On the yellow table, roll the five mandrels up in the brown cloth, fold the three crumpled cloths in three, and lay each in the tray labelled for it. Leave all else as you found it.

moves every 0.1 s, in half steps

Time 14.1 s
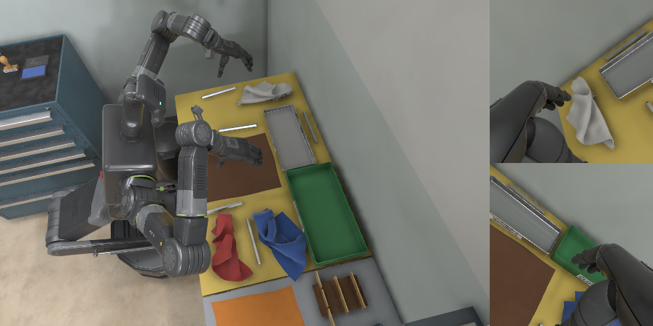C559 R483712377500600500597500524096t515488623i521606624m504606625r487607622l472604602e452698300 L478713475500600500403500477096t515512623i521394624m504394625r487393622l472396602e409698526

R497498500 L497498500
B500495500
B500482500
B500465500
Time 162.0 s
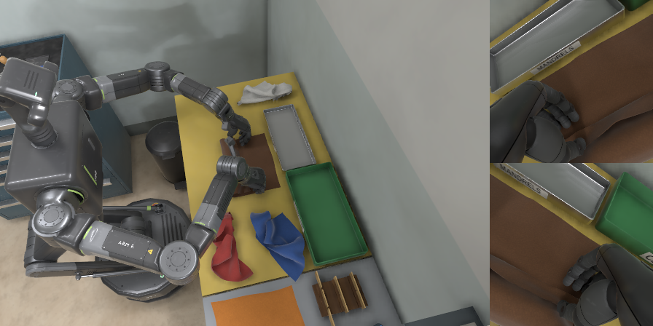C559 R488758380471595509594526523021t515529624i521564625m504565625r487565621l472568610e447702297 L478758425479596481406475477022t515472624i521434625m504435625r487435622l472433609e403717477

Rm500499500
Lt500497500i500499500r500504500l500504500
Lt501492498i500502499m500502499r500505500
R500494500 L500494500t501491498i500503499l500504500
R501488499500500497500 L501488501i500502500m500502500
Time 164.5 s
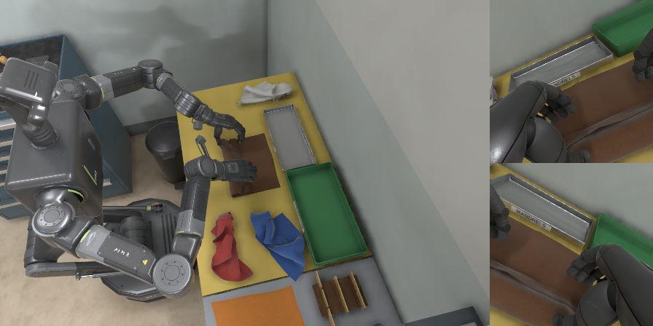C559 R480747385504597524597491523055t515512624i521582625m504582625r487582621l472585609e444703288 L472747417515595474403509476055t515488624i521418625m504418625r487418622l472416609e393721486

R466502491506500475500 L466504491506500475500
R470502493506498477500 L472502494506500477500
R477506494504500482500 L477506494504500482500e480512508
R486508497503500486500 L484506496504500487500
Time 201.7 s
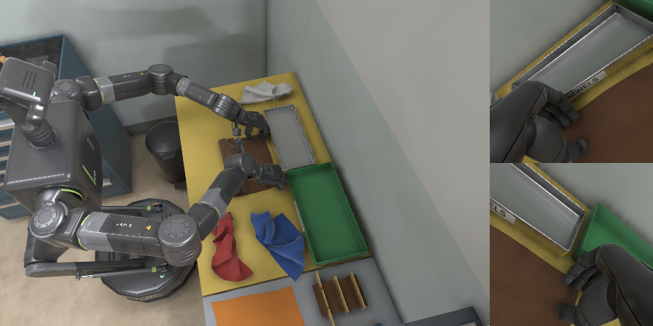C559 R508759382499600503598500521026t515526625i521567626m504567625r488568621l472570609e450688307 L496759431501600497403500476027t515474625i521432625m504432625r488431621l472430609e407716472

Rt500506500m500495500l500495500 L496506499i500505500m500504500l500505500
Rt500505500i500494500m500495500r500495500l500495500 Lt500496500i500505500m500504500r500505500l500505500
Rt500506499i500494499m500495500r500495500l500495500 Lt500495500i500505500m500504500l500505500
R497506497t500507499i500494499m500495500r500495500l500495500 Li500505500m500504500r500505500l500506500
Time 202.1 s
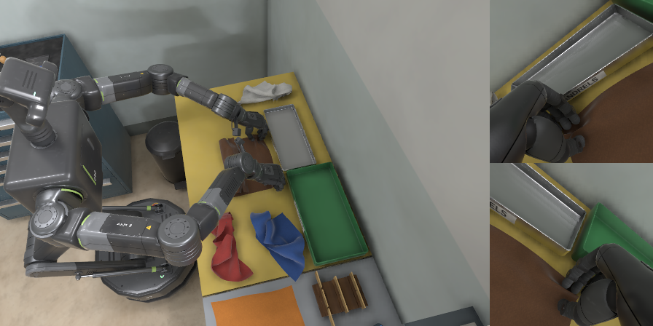C559 R508759382499600503598501521013t515532625i521559626m504559625r488561622l472562609e450688307 L496759431501600497403500476014t515468625i521439625m504439625r488439621l472438609e407716472

Ri500494500m500496501r500495500l501495500 Lt500495500i500505500m500504501r500505500l500506500
R497504497t500505500m500496501r500495500l501495500 Lt500494500i500505500m500504501r500505500l500506500
Rt500505500i500496500m500496500r500495500l500495500 Lt500494500i500506500m500505500r500505500l500506500
Rt500504500i500494499m500495500r500495500l500495500 Lt500494500i500506500m500505500r500505500l501506500
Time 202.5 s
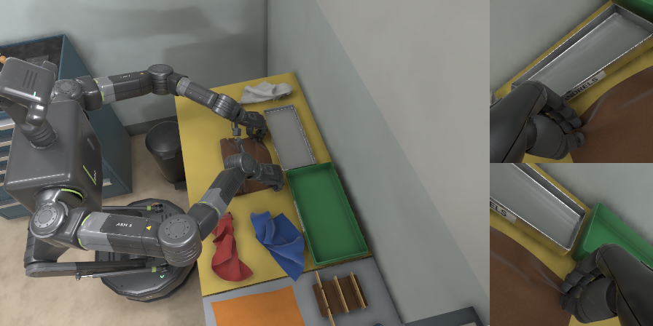C559 R508759382499600503598501521001t515537625i521553626m504553625r488555622l473556609e450688307 L496759431500600496403499476004t515464625i521445626m504444625r488445622l472445609e407716472

Rt500505500m500496500r500495500l500495500 Lt500493499i500506499m500505500r500505500l501506500
R499506499t500506500i500495499m500496500r500495500l500495500 L499506501t500491499i500506499m500505500r500505500
Rt500507500i499495499m500496500r500495500l500496500 Lt500495499i500506499m500505500r500505500
Rt500509497m500498499 L499506501t500497499m500505500r500504500
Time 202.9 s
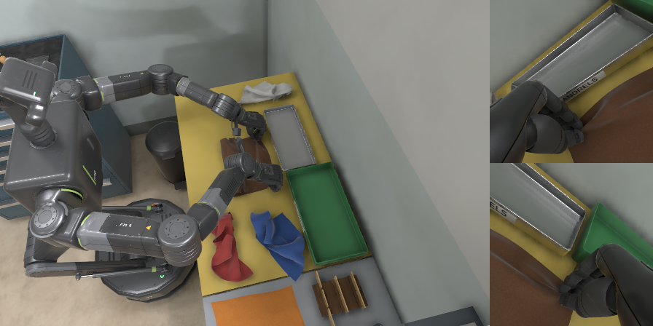C559 R507759382499600503598501521000t515539626i522551626m504549626r488549622l472550609e450688307 L496759431500600496403499476000t515462626i521448626m504449626r488451622l473451610e407716472

Rt502523491i498488495m500495497 Lt501483494i499509497m500504498
Rt504534483i498481492m501491495 Lt503470487i498515494m501506496
Rt505537480i497479490m501490495 Lt504461480i497520490m501508494
Rt505537481 Lm501508495
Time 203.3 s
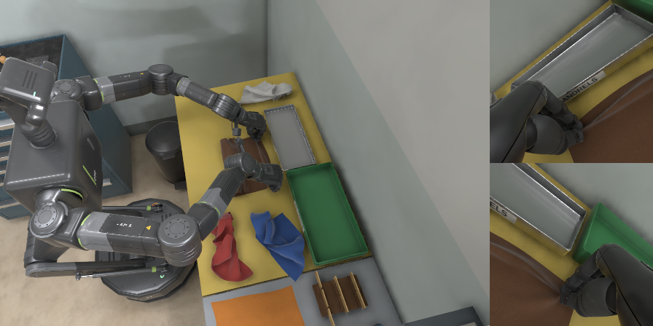C559 R507759382498600503598501521000t515540625i520550626m504549625r488547622l472549609e450688307 L496759431500600496403499476000t515461625i521450626m504451625r488453622l473451609e407716472

R497506497
Rt505530484 L496504501t504463481i497520491
Ri497484492
R494504497 L496506501
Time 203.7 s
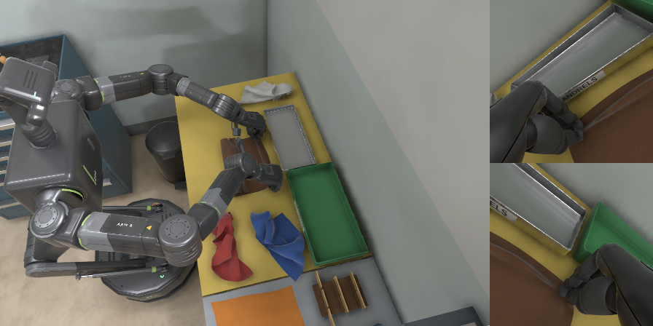C559 R507759382498600503598501521000t513550622i522547624m504547624r488547622l472549609e450688307 L496759431500600496403499476000t516460625i522449626m504451625r488453622l473451609e407716472

L496506501
R494506497
L494506500
R494506497
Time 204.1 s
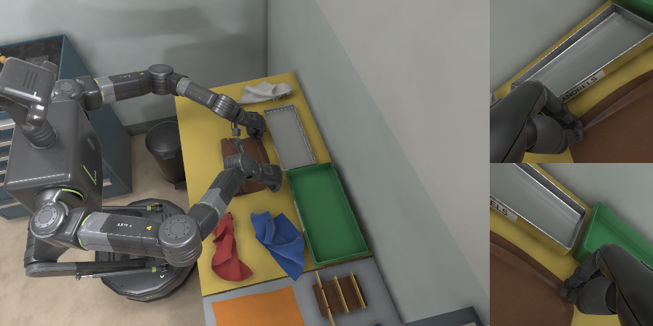C559 R507759382499600503598501521000t513550622i522547625m504547624r488547622l472549609e450688306 L496759430500600496403499476000t516459625i521449626m504451625r488453622l473451609e407716472

hold
hold
hold
L496508501
R496508499
L496506501
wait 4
R494498497 L496498501
R494490497 L494490500
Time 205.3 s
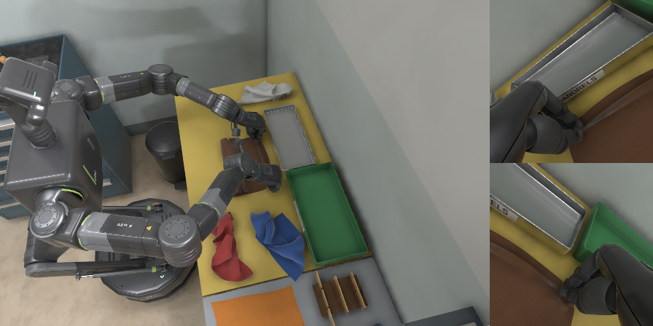C559 R507759382499600503598501521000t513550622i522547625m504547624r488547622l472549609e450688306 L496759430500600496403499476000t516459625i521449626m504451625r488453622l473451609e407716472

R494478497 L492478500
R492466497 L492466500
R489462497 L487460498
R486464497 L486464497
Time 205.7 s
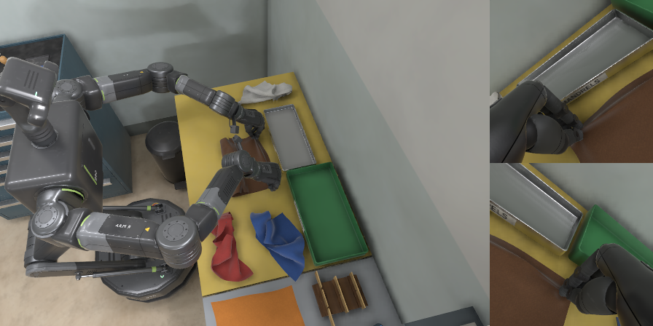C559 R506754381498600503598501521000t513550622i522547625m504547624r488547622l472549609e450685305 L494754430500600497403499476000t516459625i521449626m504451625r488453622l473451609e407715474

R486470497 L486470497
R486476497 L489476497
R492486497t502493503i499503501m500503501r500504500l500503500 L492486497500502500500
Rl500504500
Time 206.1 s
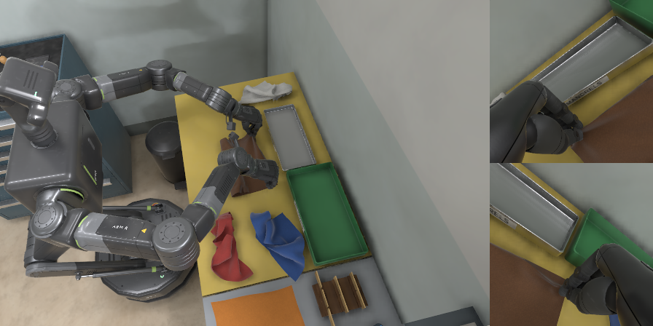C559 R504750381498600503598501521000t513550622i522547625m504547624r488547622l472549609e449682303 L492750430500600497403499476000t516459625i521449626m504451625r488453622l473451609e406713475

Rt502494502 L497498500
hold
Rt501496500i500499499
Ri500499500
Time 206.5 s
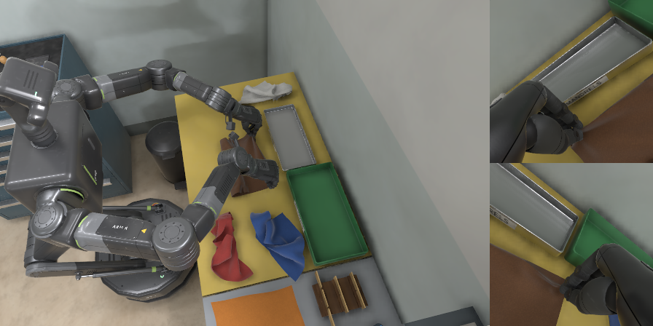C559 R504750381498600503598501521000t513549623i522551626m503549625r488551622l472553609e449682303 L492749430500600497403499477000t516459625i521449626m504451625r488453622l473451609e406713475

Rt501495500i501500500m499503501
Rt500496500m499502501
Rt500497500m499503501
Rm499503502
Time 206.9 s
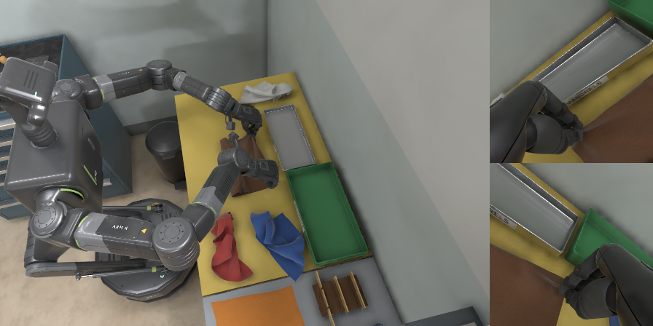C559 R504750381498600503598501521000t513548621i523550626m503548624r488551622l472553609e449682303 L492749430500600497403499477000t516459625i521449626m504451625r488453622l473451609e406713475

hold
Rt499497500i501501500
Rm499504502
R497496500t499497500
R494492500t499497500i501502501 L496492499
R490486499501500499500 L492486497
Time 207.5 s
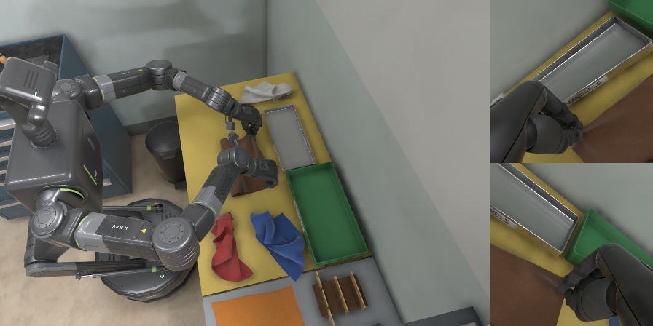C559 R503749381498600503598501521000t513546620i524552626m502551626r488551622l472553609e449682303 L492749430500600497403499477000t516459625i521449626m504451625r488453622l473451609e406713475

R487480496 L486480497
R483476494t499499501i499499500 L482478496
R480474494t501511496i498492497m500496498 L479474496
R477472494t502523489i497485493m501493496 L476472496500498500500
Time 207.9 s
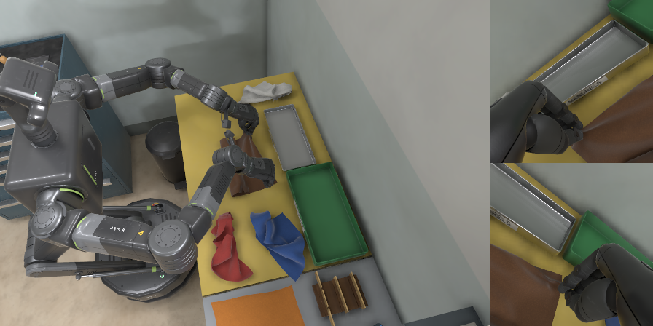C559 R500745380499600503598500521000t512548620i524549625m501551626r488551622l472553609e449680301 L489745429500600497403499477000t516459625i521449626m504451625r488453622l473451609e406712476

R473472493t503526485i497484492m501492495 L472472494
R468472493501498499500t501514493i496493497m501495497 L468474493
R463476491t500497502i499502501m501499500 L463478491
R462480490t500488507i503504502m501500501 L460480491e490492515
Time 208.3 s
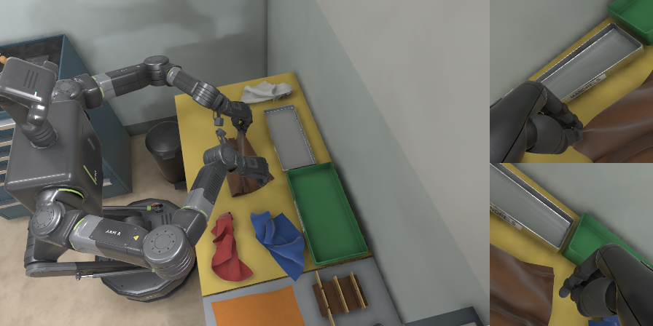C559 R494741379500600504598499522000t512559615i522545624m502550625r488551622l472553609e447677297 L483741428500600497403500476000t516459625i521449626m504451625r488453622l473451609e404711478

R459484490t499484508i502505501m500501501 L459484490500500500500e490492515
R458484491 L459484490
R455488491t498486507i501504500m500501500 L456488490
R453492490499500501500 L455490488
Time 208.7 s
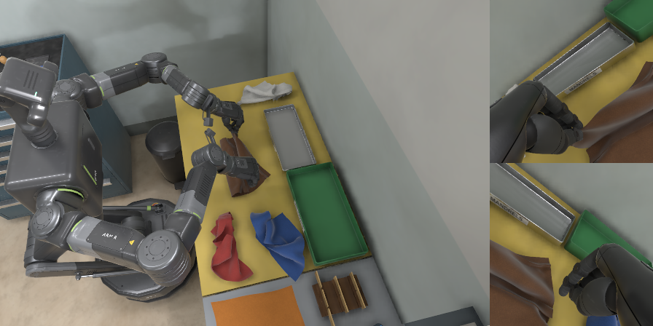C559 R486738377500600504598499522000t513557617i523546623m502550626r488551622l472553609e446676293 L475738426501600497403500476000t516459625i521449626m504451625r488453622l473451609e402710481

R455498488t497486506i502505500 L455498488
R456502490i502504501 L455504488
R456510490 L456510490
R458516488 L458514488
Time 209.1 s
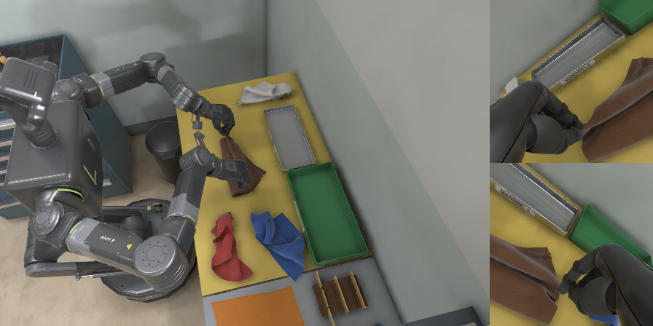C559 R478740375499600504598500522000t513556618i524549623m502550626r488551622l472553609e445675290 L467739424501600497403500476000t516459625i521449626m504451625r488453622l473451609e400711483

R459520490 L459518490
R460522491e499504493 L459522490
R460522491 L460524491
R460524491t496487504 L462524490
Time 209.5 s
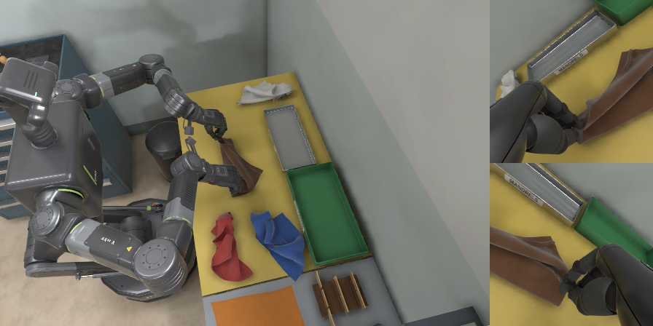C559 R472743373499600504598500522000t513556618i524549623m502550625r488551622l472553609e444677289 L460743422501600497403500476000t516459625i521449626m504451625r488453622l473451609e397714485

R462526490 L463526491
R466528491i501503501 L466528491e487512507
R475528494m500501500 L475530494
R483528497 L484526496
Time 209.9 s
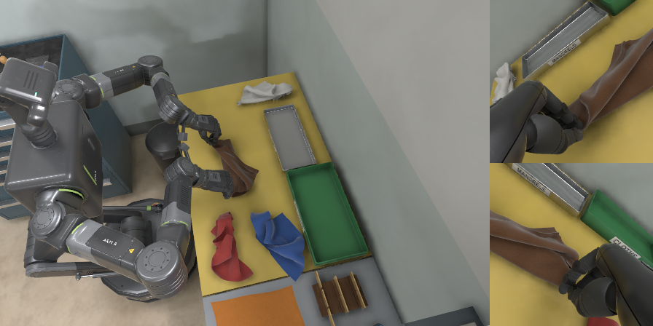C559 R466749372499600504598500522000t514555618i524549623m502549625r488551622l472553609e444680288 L454749421501600497403500476000t516459625i521449626m504451625r488453622l473451609e395717486

R492526500t495488505 L490524499
R494522500i502503502 L494522500
R497518500 L497520500
R497516500t495488504 L499516499
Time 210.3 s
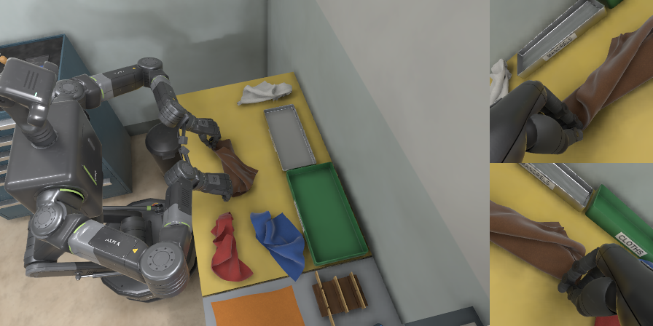C559 R465754372499600504598500522000t514554619i526551624m502549625r488551622l472553609e445682288 L453754420500600497403499476000t516459625i521449626m504451625r488453622l473451609e393720486

R500508500
hold
Rm500502501
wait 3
Ri499500500
hold
hold
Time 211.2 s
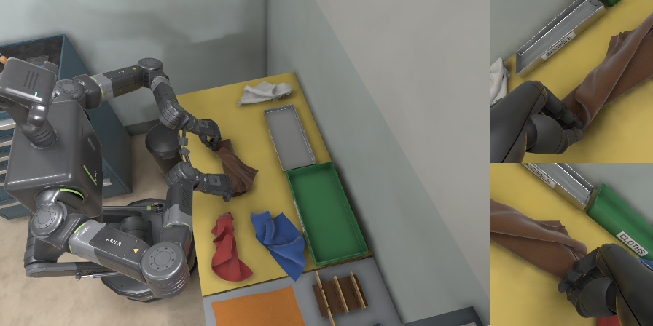C559 R465755372499600504598500522000t514553619i525551625m503549625r488551622l472553609e445683289 L453755420500600497403499476000t516459625i521449626m504451625r488453622l473451609e393720486

hold
hold
Rt495490503
hold
Ri501500500
hold
hold
Ri500501500
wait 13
R500492500500498500500t495490503i500499499
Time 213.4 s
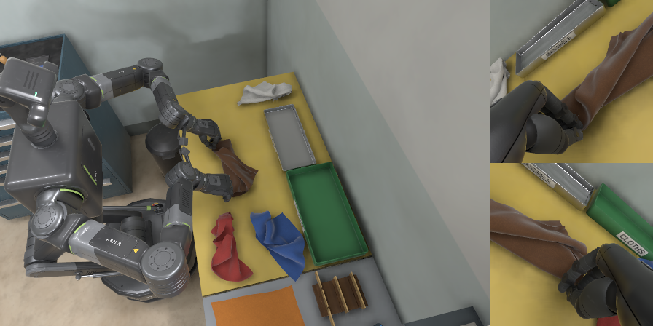C559 R465755372499600504598500522000t514552619i525551624m503548625r488551622l472553609e445683289 L453755420500600497403499476000t516459625i521449626m504451625r488453622l473451609e393720486

R504482501500496500500t495484504i501505501m499507501r500504500l500505500
R510472501501492499500t495475505i501514502m500512502r499512500l500510500
R513468504500490497500t494471505i501518502m499519502r499515500l500513500
R514472506500486500500t498481502i499514500m501514500r499512501l500509500
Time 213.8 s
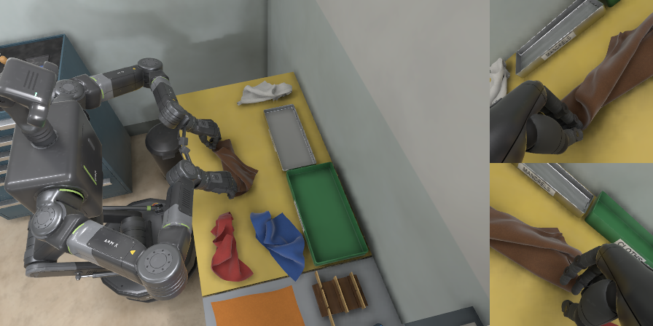C559 R467750372500600504596499527021t509528624i526565626m502563626r487563622l472564609e444681287 L453755420500600497403499476000t516459625i521449626m504451625r488453622l473451609e393720486

R520476509500484500500t501492500r501507500l501508500
R524484510500480500500t503498500i498502500r501503500
R527490513499478499500t503501500i498500500
R527494519499476499500i498499500l500501500
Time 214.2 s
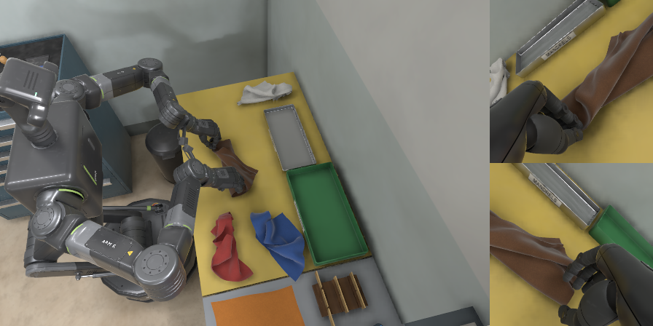C559 R472748374499600503592500540029t512524624i524569625m503568626r488568622l473570609e444679286 L453755420500600497403499476000t516459625i521449626m504451625r488453622l473451609e393720486

R528496523499474499500t502501501i498499500e504494513
R528496526500474500500i498499500m501500500e504492513
R529496527500472500500t502501500e506494517
R529494530501472499500t501501500e507496521
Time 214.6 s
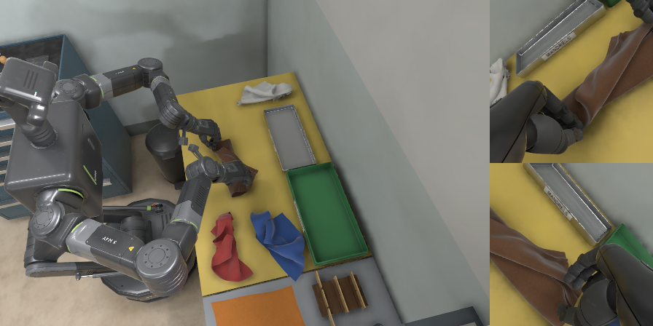C559 R477748379499600502585500553028t513525624i522568625m504568626r488568622l473570609e444678289 L453755420500600497403500476000t516459625i521449626m504451625r488453622l473451609e393720486

R528496531500472497500t501501500
R528496531500472497500
R528496531499472499500t501501500i499499500 L499498501
R525498531500470500500
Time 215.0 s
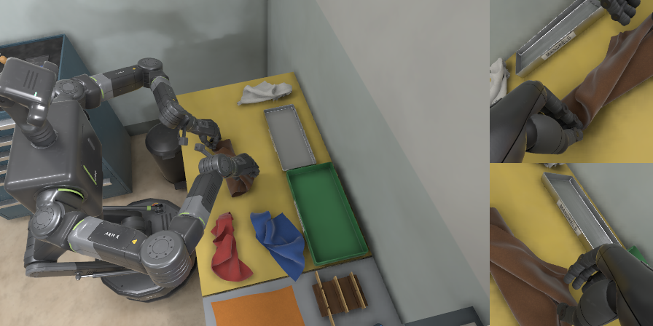C559 R483747385499600501571500570027t514526624i521567625m504568626r488568622l473570609e446678293 L453755420500600497403499476000t516459625i521449626m504451625r488453622l473451609e393720486

R525500531500470500500
R527510533500470500500
R527520533500470500500
R518528527500476500500
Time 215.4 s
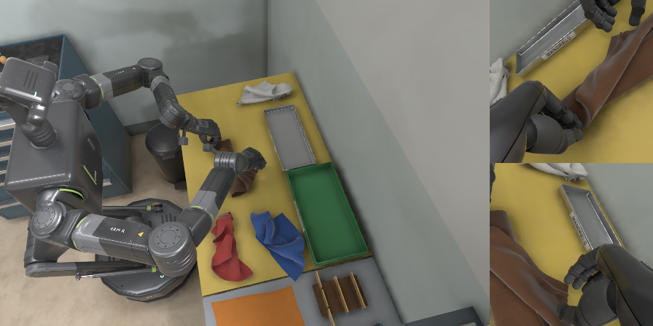C559 R489750392498600501556500583026t515526624i521567625m504568626r488568622l473570609e448681299 L453755420500600497403499476000t516459625i521449626m504451625r488453622l473451609e393720486

R510530516500486500500
R503530506
R500528500501498499500
R499524499
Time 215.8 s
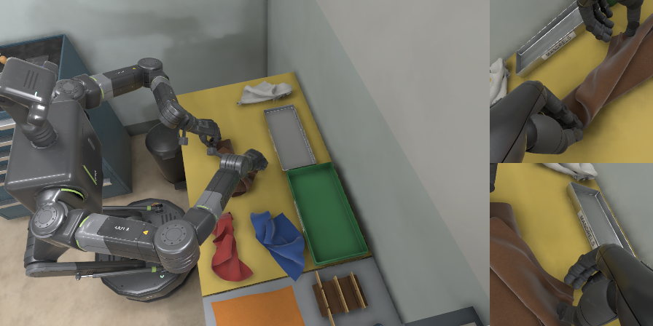C559 R490755393498600501553500585026t515526624i521567625m504568626r488568622l473570609e449685302 L453755420500600497403499476000t516459625i521449626m504451625r488453622l473451609e393720486

R499520499
hold
R497504500
hold
